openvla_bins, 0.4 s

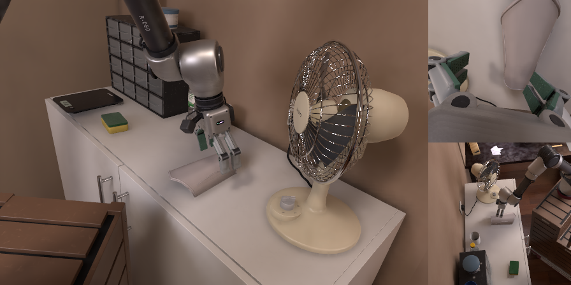R 13 38 769, 15 84 53, -43 -42 79, 112. Camera 489, 7 -87 -48

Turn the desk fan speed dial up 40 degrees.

152 135 107 142 180 110 254
